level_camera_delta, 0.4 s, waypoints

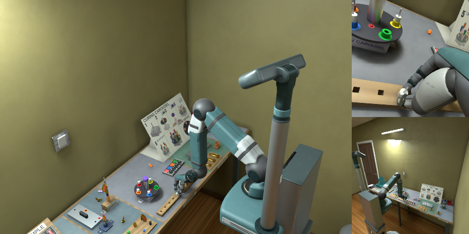R -46 1285 1378, -23 97 -13, -50 0 87, 1, tips 15 35 124, 16 58 126, 6 44 73. Base. Camera 1317, -2 51 86, 100 4 0

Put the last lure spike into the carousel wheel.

R499480499500500500499t501513496i502485495m500500496 B500500500
